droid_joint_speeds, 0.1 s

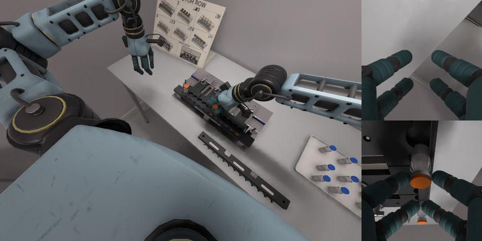R joints 103 24 -110 108 -84 44 94, 419 65 125, 8 47 -88, -98 21 2, 22, tips 18 -19 130, 19 19 131, -19 7 127, -19 -10 128. L joints 85 86 -74 119 -85 99 -120, 387 369 195, 0 0 -100, -89 -46 0, 20, tips 19 18 131, 19 -18 131, -19 -18 131, -19 18 131. Torso joints 691. Base. Camera 106 34 550, 38 23 -90, 52 -86 0

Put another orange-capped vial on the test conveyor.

[0.00, 0.00, 0.00, 0.00, 0.00, 0.00, 0.00, 0.72, 0.000, 0.018, 0.009, 0.000, 0.000, 0.000, 0.000, 0.023, 0.009, 0.000, -0.023, 0.009, 0.00, 0.00, 0.00, 0.00, 0.00, 0.00, 0.00, 0.82, 0.000, 0.000, 0.000, 0.000, 0.000, 0.000, 0.000, 0.000, 0.000, 0.000, 0.000, 0.000, 0.000, 0.000, 0.000, 0.00]
